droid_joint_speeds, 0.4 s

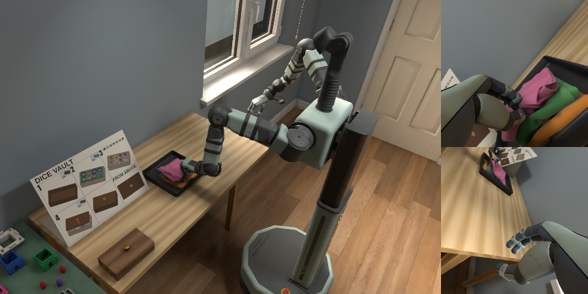R joints 130 22 -22 109 -50 -8 -73, 470 -243 127, 8 14 -99, 58 80 16, 27, tips 13 20 104, 20 59 105, 5 59 105, -8 34 55. L joints 109 18 -20 113 -57 58 -50, 516 305 63, 44 0 -90, -90 0 -44, 0, tips 13 -32 104, 21 -45 105, 6 -45 105, -9 -36 47. Torso joints 734. Base. Camera -263 1276 1194, 41 -67 -62, -82 -57 8

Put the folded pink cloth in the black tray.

[0.00, 0.00, 0.00, 0.00, 0.00, 0.00, 0.00, 0.66, 0.000, 0.000, 0.000, 0.000, 0.000, 0.000, 0.000, 0.000, 0.000, 0.000, 0.000, 0.000, -0.05, 0.00, -0.03, -0.01, -0.14, 0.01, -0.10, 0.85, -0.003, 0.057, 0.015, 0.005, -0.044, 0.009, 0.000, -0.048, 0.010, 0.000, 0.001, 0.009, 0.000, 0.000, 0.000, 0.000]
